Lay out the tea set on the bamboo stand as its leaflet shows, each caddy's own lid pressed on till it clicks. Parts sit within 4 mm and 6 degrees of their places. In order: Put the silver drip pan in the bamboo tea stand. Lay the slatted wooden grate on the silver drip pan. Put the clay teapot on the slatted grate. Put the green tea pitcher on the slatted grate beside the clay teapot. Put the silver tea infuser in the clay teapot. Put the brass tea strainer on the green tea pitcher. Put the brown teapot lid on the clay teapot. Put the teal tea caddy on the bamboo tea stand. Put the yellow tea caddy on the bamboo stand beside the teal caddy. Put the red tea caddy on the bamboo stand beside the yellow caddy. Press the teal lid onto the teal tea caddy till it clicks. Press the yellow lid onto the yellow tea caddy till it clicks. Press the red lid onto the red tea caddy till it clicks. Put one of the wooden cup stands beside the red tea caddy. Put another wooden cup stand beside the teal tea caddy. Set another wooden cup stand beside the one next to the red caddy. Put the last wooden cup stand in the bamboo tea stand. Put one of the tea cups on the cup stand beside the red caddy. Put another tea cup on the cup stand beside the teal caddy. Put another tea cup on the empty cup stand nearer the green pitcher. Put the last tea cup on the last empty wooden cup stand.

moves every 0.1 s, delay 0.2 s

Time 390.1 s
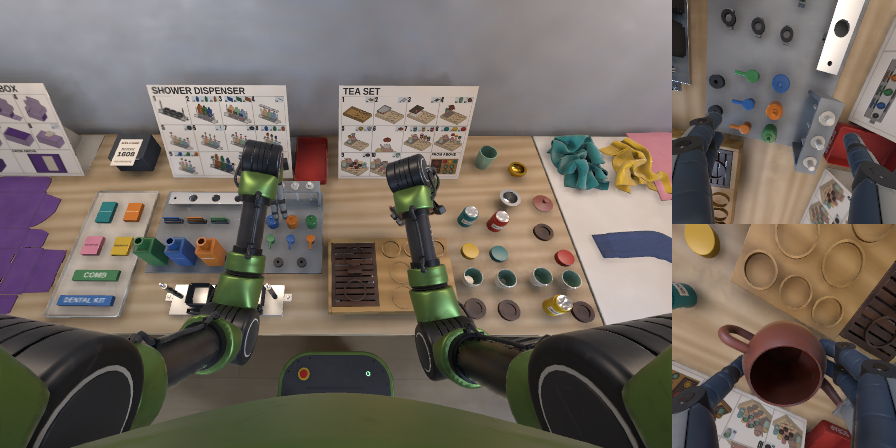C562 R550687356501600501419501442070t500456645i512543647m488543647e552652263 L460681368500600500486500599126t500575645i512426646m488426646e449651269 E500562

R437503463
R438507463499499500500
R439512464
R448518469
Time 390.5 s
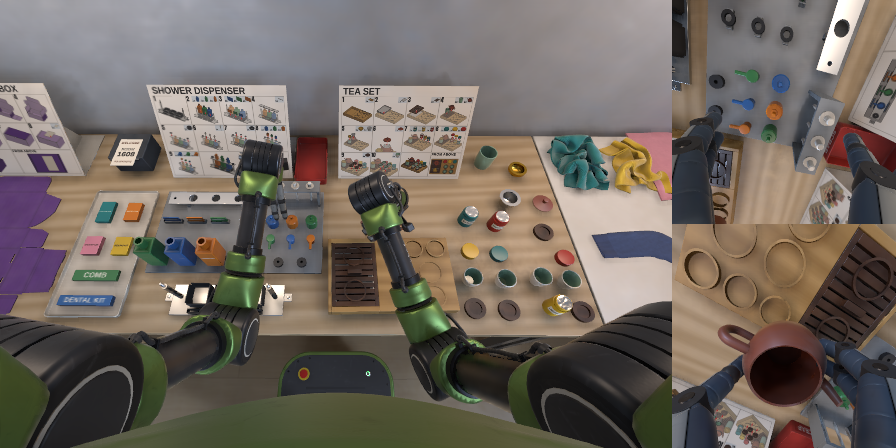C562 R530688344500600501419501441070t500456645i512543647m488543647e549653257 L460681368500600500486500599126t500575645i512426646m488426646e449651269 E500562

R463521478
R478519487
hold
R497505497
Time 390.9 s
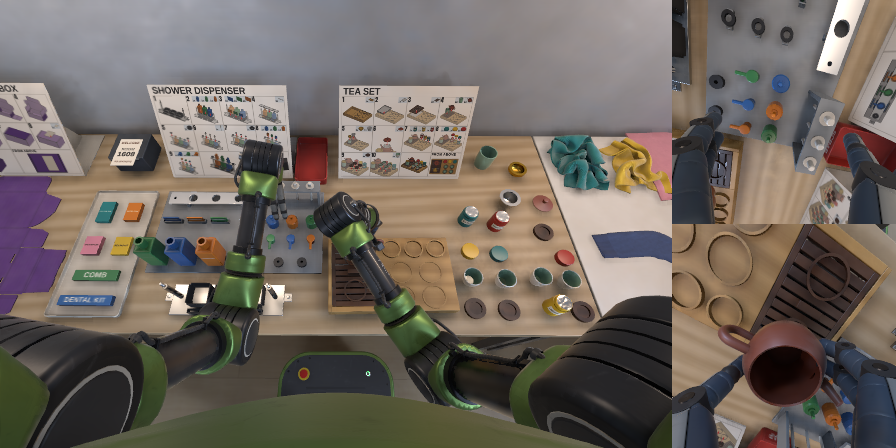C562 R515692336501600500420501440070t500456645i512543647m488543647e548654254 L460681369500600500486500599126t500575645i512426646m488426646e449651269 E500562

hold
R500500499
hold
hold
hold
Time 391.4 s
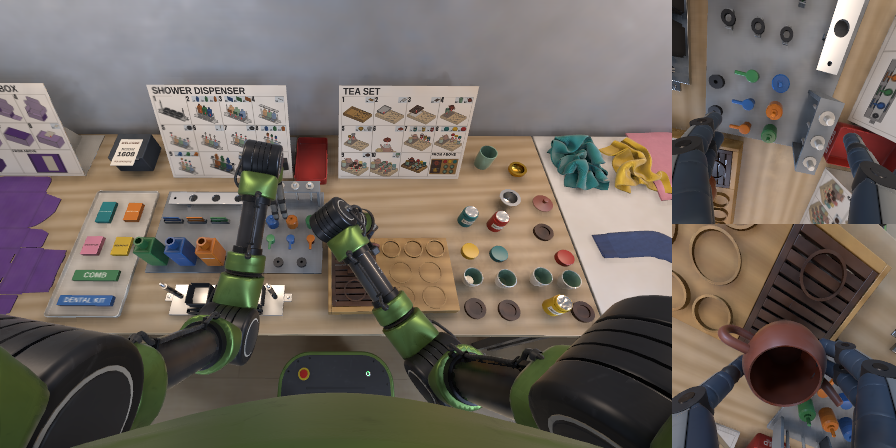C562 R512696334500600500420500440070t500456645i512543647m488543647e547654254 L460681368500600500486500599126t500575645i512426646m488426646e449651269 E500562

hold
hold
R501499499 L501499499
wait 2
R501503499500499500500
R501507499
R501514499500498500500
R500518498501498500500
R500519498
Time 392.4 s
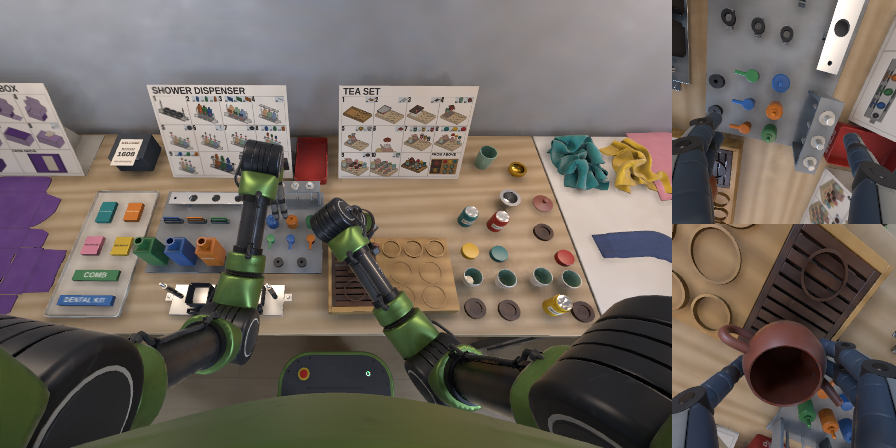C562 R513697334500600499420500440070t500456645i512543647m488543647e548654254 L460681368500600500486500599126t500575645i512426646m488426646e449651269 E500562

R500517498
R501512499
R501508499
R501504499
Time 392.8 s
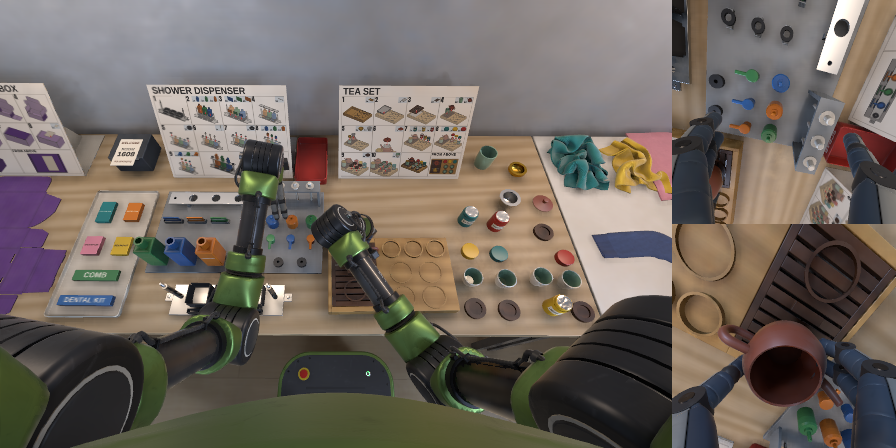C562 R513703334501600500421500439070t500456645i512543647m488543647e548654253 L460681369500600500486500599126t500575645i512426646m488426646e449651269 E500562

hold
hold
R500501499t500519498i500483498m500484498
Rt500506500i500494500m500494500
Rt500499500i500501500m500501500
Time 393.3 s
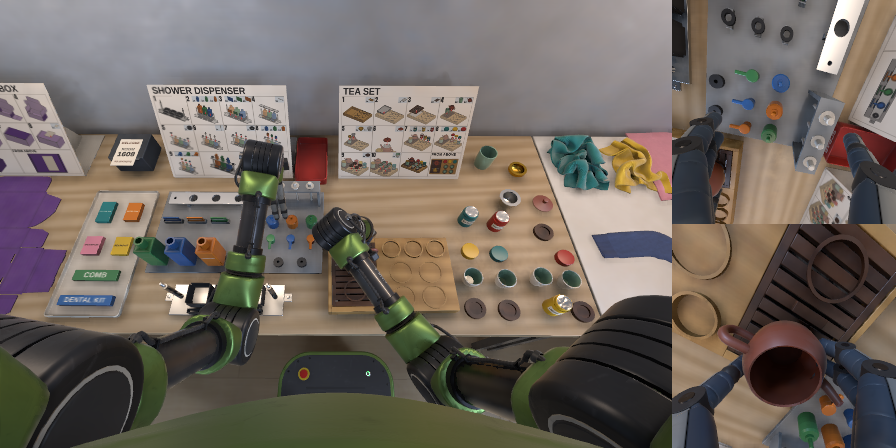C562 R513705334500600500421500439070t500456645i512543647m488543647e548654252 L460681369500600500486500599126t500575645i512426646m488426646e449651269 E500562

Rt500498500i500502500m500502500
Rt500498500i500503500m500504500
Rt500497500i500504500m500504500
Rt500488500i500511500m500511500
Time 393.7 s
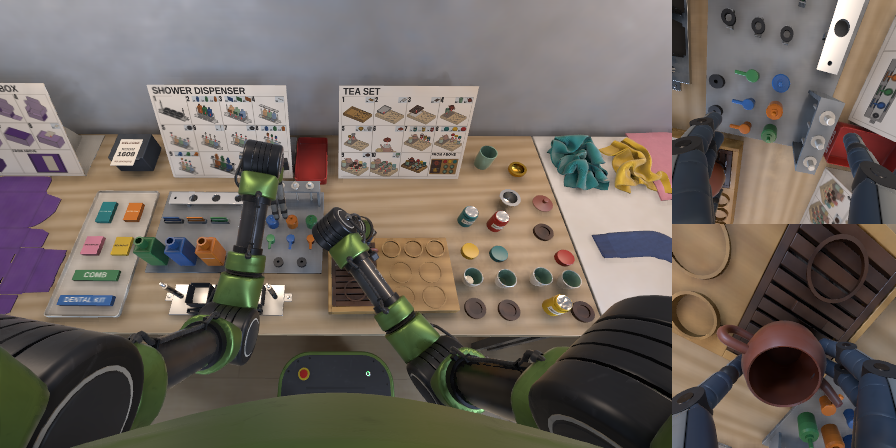C562 R513705334500600500421500439074t500453645i512545647m488544646e548654253 L460681369500600500486500599126t500575645i512426646m488426646e449651270 E500562

Rt500490500
Ri500507500
Rt500499500i500502500
R500498499 L500498499
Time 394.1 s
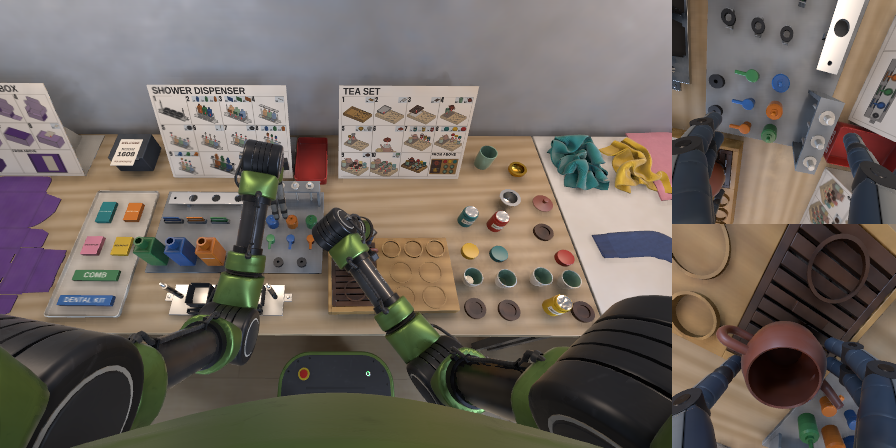C562 R513705334500600500421500439092t500444645i512554647m488553647e548654252 L460681369500600500486500599126t500575645i512426646m488426646e449651269 E500562

R501493499 L501488499
R501486499 L501478499
R502474500 L501479499
R504463501
